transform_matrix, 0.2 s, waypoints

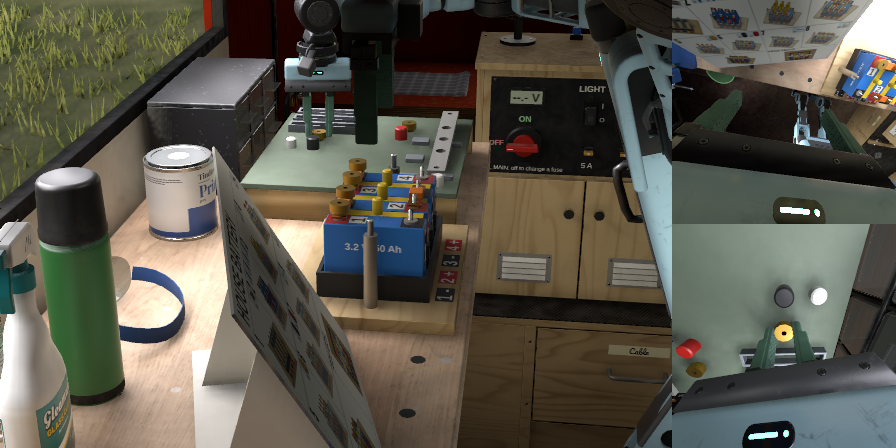R 580 -414 80, 1 0 -100, 98 20 1, 23. L 375 339 345, 0 0 -100, 0 -100 0, 110. Base. Camera 228 1389 669, 16 -91 -39, -99 -17 -2
right matrix: -0.196 0.980 0.007 0.580 0.981 0.196 0.001 -0.414 0.000 0.007 -1.000 0.080; gripper: 0.023
left matrix: 1.000 0.001 -0.002 0.375 0.001 -1.000 -0.001 0.339 -0.002 0.001 -1.000 0.345; gripper: 0.110
base: 0.000 0.000 0.000

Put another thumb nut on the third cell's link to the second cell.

right matrix: -0.197 0.980 0.008 0.580 0.980 0.197 0.001 -0.414 0.000 0.008 -1.000 0.091; gripper: 0.000
